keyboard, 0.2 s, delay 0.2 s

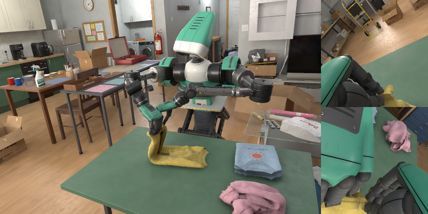R -64 465 955, -7 100 5, 82 9 -57, 0, tips 16 36 125, 22 51 126, 4 50 126, -13 47 122, -28 49 110. L -35 468 1058, -25 97 5, 95 26 -16, 0, tips 15 -36 126, 22 -50 125, 4 -52 126, -12 -47 122, -27 -49 109. Base. Camera 628, -3 34 94, 100 9 0

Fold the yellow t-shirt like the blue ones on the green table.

R> d26 f7 s8 j1 L> d26 f7 s8 j3 x1
